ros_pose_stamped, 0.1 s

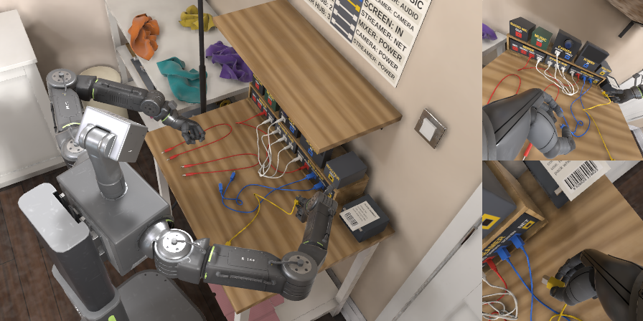R 573 -230 81, 18 89 -43, 9 -45 -89, 11, tips 15 27 105, 19 51 106, 5 50 105, -9 35 49, -19 35 44. L 430 122 193, -22 -86 -47, -91 1 41, 10, tips 15 -23 91, 15 -55 91, 6 -37 63, -8 -34 55, -18 -33 50. Base. Camera -209 -679 1395, 45 42 -78, 72 -69 4
right_pose: {position: {x: 0.5734, y: -0.2303, z: 0.0815}, orientation: {x: -0.845, y: 0.006, z: -0.100, w: 0.526}}
right_gripper: {position: 0.0112}
right_thumb: {thumb_x: 0.0154, thumb_y: 0.0267, thumb_z: 0.1048}
right_index: {index_x: 0.0193, index_y: 0.0514, index_z: 0.1056}
right_middle: {middle_x: 0.0050, middle_y: 0.0497, middle_z: 0.1049}
right_ring: {ring_x: -0.0087, ring_y: 0.0352, ring_z: 0.0486}
right_little: {little_x: -0.0185, little_y: 0.0347, little_z: 0.0442}
left_pose: {position: {x: 0.4296, y: 0.1221, z: 0.1927}, orientation: {x: 0.670, y: -0.532, z: 0.211, w: 0.472}}
left_gripper: {position: 0.0103}
left_thumb: {thumb_x: 0.0146, thumb_y: -0.0232, thumb_z: 0.0906}
left_index: {index_x: 0.0146, index_y: -0.0554, index_z: 0.0915}
left_middle: {middle_x: 0.0056, middle_y: -0.0368, middle_z: 0.0625}
left_ring: {ring_x: -0.0084, ring_y: -0.0337, ring_z: 0.0555}
left_little: {little_x: -0.0182, little_y: -0.0332, little_z: 0.0495}
base: {forward: 0.0000, left: 0.0000, turn_left: 0.000}

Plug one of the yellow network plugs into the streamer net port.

right_pose: {position: {x: 0.5901, y: -0.2366, z: 0.0815}, orientation: {x: -0.819, y: 0.103, z: -0.146, w: 0.545}}
right_gripper: {position: 0.0000}
right_thumb: {thumb_x: 0.0154, thumb_y: 0.0332, thumb_z: 0.1028}
right_index: {index_x: 0.0188, index_y: 0.0471, index_z: 0.1044}
right_middle: {middle_x: 0.0053, middle_y: 0.0468, middle_z: 0.1037}
right_ring: {ring_x: -0.0088, ring_y: 0.0356, ring_z: 0.0490}
right_little: {little_x: -0.0182, little_y: 0.0348, little_z: 0.0441}
left_thumb: {thumb_x: 0.0146, thumb_y: -0.0223, thumb_z: 0.0906}
left_index: {index_x: 0.0142, index_y: -0.0560, index_z: 0.0913}
left_middle: {middle_x: 0.0056, middle_y: -0.0369, middle_z: 0.0618}
left_ring: {ring_x: -0.0084, ring_y: -0.0336, ring_z: 0.0550}
left_little: {little_x: -0.0180, little_y: -0.0331, little_z: 0.0491}
